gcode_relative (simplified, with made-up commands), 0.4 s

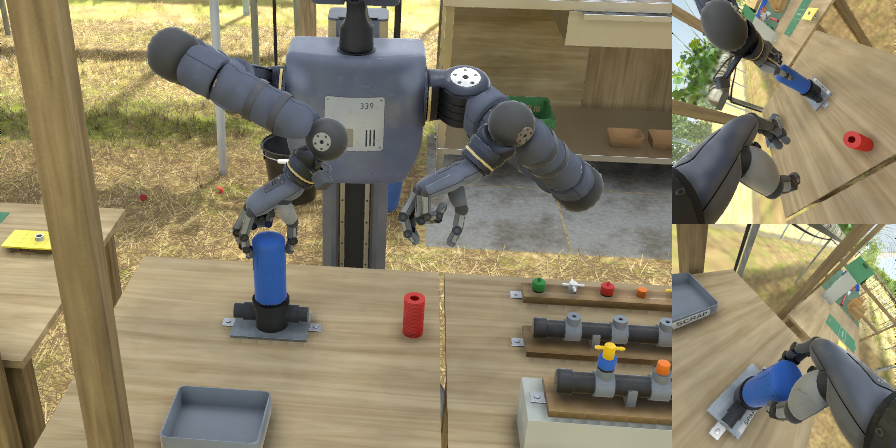R 484 -137 168, 0 0 -100, 18 -98 0, 53, tips 15 12 125, 24 80 126, 6 80 126, -10 40 66, -21 39 60. L 544 144 234, 31 -5 -95, 6 100 -3, 43, tips 15 -18 124, 24 -76 125, 7 -76 125, -10 -40 66, -22 -39 60. Base. Camera 1762 42 930, -87 -4 -49, -5 100 0

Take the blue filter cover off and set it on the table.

T1 G91 G1 X-0.2 Y-0.6 Z-0.6 A-0.1 B0.1 C16.8 S35.9
T1 M100 (thumb) 2.2 24.0 -5.7
T1 M100 (index) -1.5 -9.6 -1.5
T1 M100 (middle) 0.0 -9.4 -3.1
T1 M100 (ring) 0.0 -0.1 -3.1
T1 M100 (little) -0.2 0.6 -1.5
T2 G91 G1 X0.0 Y0.0 Z0.0 A0.0 B0.0 C0.0 S43.5
